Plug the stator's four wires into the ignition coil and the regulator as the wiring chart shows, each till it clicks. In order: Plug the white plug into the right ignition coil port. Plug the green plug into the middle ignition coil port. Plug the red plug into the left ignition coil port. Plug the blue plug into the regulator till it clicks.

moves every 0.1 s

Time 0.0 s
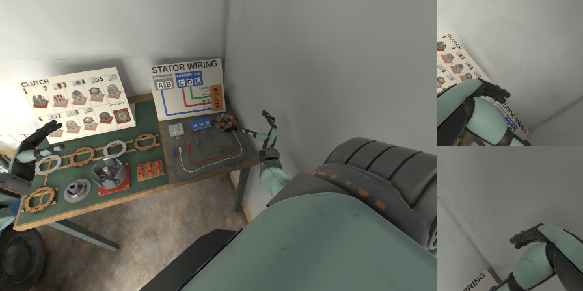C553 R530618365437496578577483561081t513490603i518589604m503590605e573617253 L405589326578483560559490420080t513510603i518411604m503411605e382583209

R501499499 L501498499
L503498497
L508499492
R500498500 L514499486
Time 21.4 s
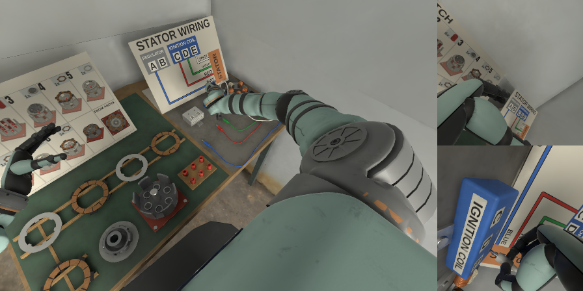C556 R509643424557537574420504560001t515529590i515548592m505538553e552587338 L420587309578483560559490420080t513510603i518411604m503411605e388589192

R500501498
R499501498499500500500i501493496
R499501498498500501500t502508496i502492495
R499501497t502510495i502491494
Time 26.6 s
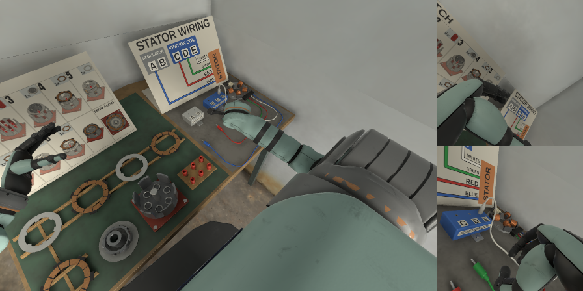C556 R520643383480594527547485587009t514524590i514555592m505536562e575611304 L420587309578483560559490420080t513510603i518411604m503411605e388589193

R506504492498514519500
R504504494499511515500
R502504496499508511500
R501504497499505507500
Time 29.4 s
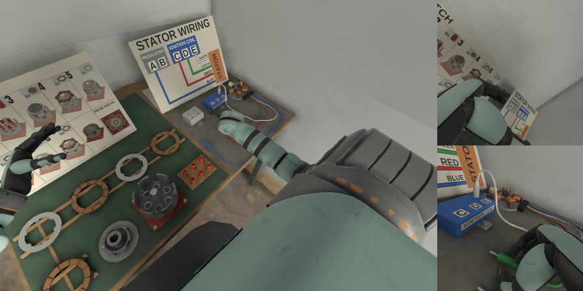C556 R515659388465588532567500574003t515528590i515551592m505536562e566616302 L420587309578483560559490420080t513510603i518411604m503411605e388589193

Rt500497500i500499500
Rt500502498i501495497m500500499
Rt501508495i502491494m500500497
Rt501512494i502488493
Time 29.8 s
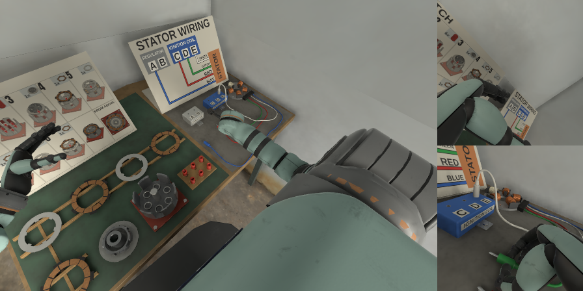C556 R515659388465588532567500574002t515528589i516548590m505536561e566616302 L420587309578483560559490420080t513510603i518411604m503411605e388589193

R500496499t501507497i501493497m500500497
R500493499t501504499i500496499m500500497
R500488500
R500481502500500499500t501505498m500500497
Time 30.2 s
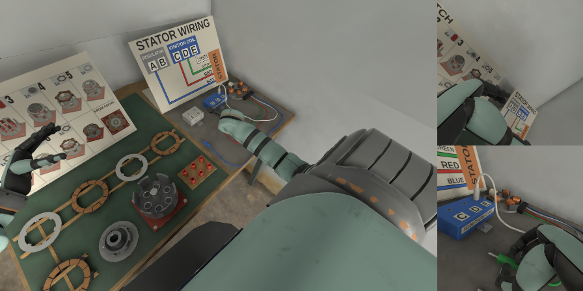C556 R515656388465588532567500574002t515528590i516548591m505536557e566616302 L420586309578483560559490420080t513510603i518411604m503411605e388589193

R498477504501496495500t500506498i500494498
R496478506501491488500e501492516
R495480508502487482500t501506498m500500498e501488521
R495482510503485478500e500487522
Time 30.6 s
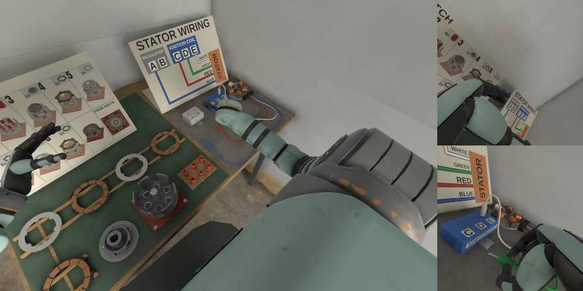C556 R514647391477593530556488582001t514528590i515548592m505536555e566613308 L420587309578483560559490420080t513510603i518411604m503411605e388589193

R495484510502484477500
R494486511502483477500i501494496m500501499
R493488512502483477500
R493489512502483477500
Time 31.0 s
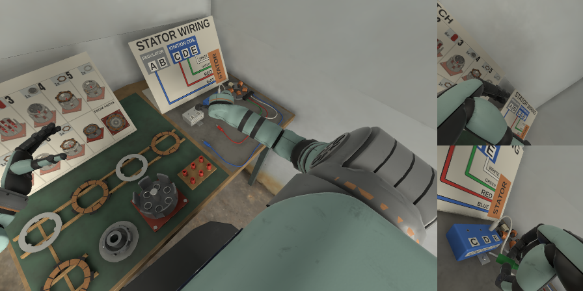C556 R512642396504595530526470592002t515528590i515547592m505537553e565607317 L420587309578483560559490420080t513510603i518411604m503411605e388589193

R493490513503483477500
R492492513503483478500
R492493513502483478500t501507497i502493496
R492494514502483477500t501508497i502492496e495481520
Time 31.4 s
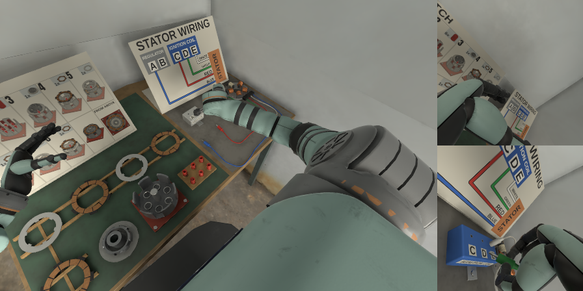C556 R509639403528588538489463592002t515528590i516547592m505537553e563600325 L420587309578483560559490420080t513510603i518411604m503411605e388589193

R493495514502483477500t501510496i502491495
R493496513502483478500t501511495i501489494
R493497512502483478500t502512494i501488493
R494498512502483477500t502513493i501487492
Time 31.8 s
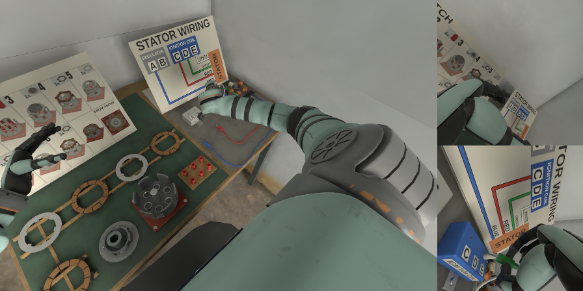C556 R506637409546572551453471583001t515529590i516547592m505537553e561593332 L420587309578483560559490420080t513510603i518411604m503411605e388589193

R495498511503483477500m500500499
R495499510503483478500
R496500509502485480500
R497500507501488483500
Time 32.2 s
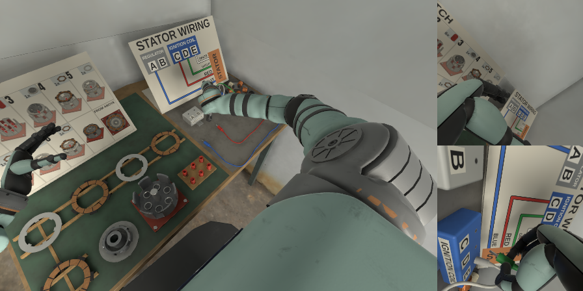C556 R504637415553552567427489567001t516529590i515547592m505537552e558588337 L420587309578483560559490420080t513510603i518411604m503411605e388589192

R498500506501491488500t501512494i502489493
R499501505501494492500t500507497i501493496
R500500503500496495500t500506498i501494497
hold
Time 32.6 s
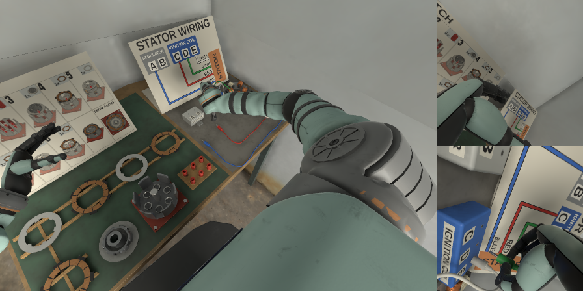C556 R503638418553544573419500559001t515528590i515547592m505537552e557586338 L420587309578483560559490420080t513510603i518411604m503411605e388589192

Rt500506497
hold
hold
R499503499501500499500
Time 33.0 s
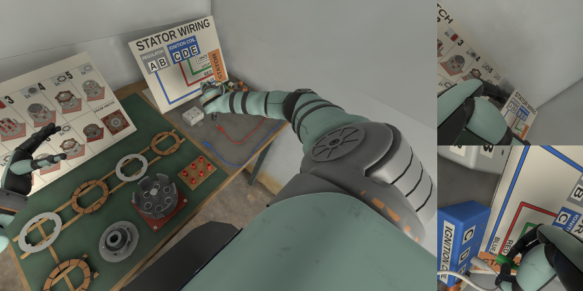C556 R503638418553544573419500559002t515528590i516547592m505537552e557586338 L420587309578483560559490420080t513510603i518411604m503411605e388589192

R498508500501500498500
R499508500
R500506499e493501501
R501504498
